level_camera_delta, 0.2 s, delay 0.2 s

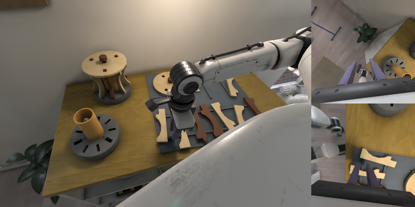R 69 472 256, 0 100 0, -18 0 98, 24. L -483 279 128, 0 100 0, 47 0 88, 50. Base. Head -32 50. Camera 528, 0 77 64, 100 0 0

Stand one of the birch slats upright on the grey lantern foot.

R496492505500483500513 B500500500
